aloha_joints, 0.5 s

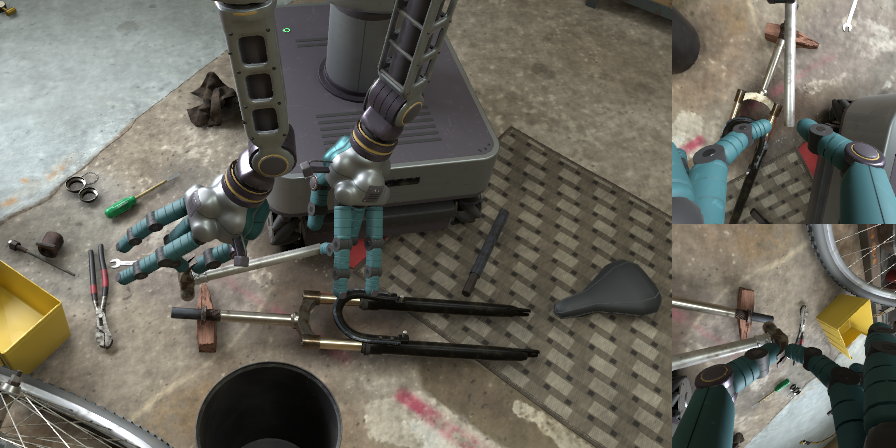R joints 22 97 -12 78 76 -34 -13, 486 -446 246, -6 -45 -89, 14 -89 44, 6, tips 0 -21 232, 37 137 227, 0 13 234, -37 125 232. L joints -21 111 -13 82 147 19 -113, 444 -176 241, 5 -34 -94, -99 -17 0, 39, tips 0 35 232, 37 -164 206, 0 -33 235, -37 -164 207. Torso joints 16. Camera 1372 -420 1402, -62 18 -76, 20 98 7
[-0.369, 1.934, -0.225, 1.431, 2.565, 0.336, -1.968, 0.20, 0.000, 0.035, 0.232, 0.037, -0.164, 0.206, 0.000, -0.033, 0.235, -0.037, -0.164, 0.207, 0.375, 1.698, -0.212, 1.364, 1.330, -0.594, -0.220, 0.03, 0.000, -0.021, 0.232, 0.037, 0.137, 0.227, 0.000, 0.013, 0.234, -0.037, 0.125, 0.232, 0.016]

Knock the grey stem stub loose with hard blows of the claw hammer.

[-0.374, 1.942, -0.227, 1.425, 2.571, 0.340, -1.968, 0.20, 0.000, 0.035, 0.232, 0.037, -0.164, 0.206, 0.000, -0.032, 0.235, -0.037, -0.164, 0.206, 0.378, 1.694, -0.201, 1.365, 1.346, -0.593, -0.235, 0.00, 0.000, -0.001, 0.223, 0.037, 0.142, 0.224, 0.000, -0.012, 0.222, -0.037, 0.124, 0.232, 0.016]
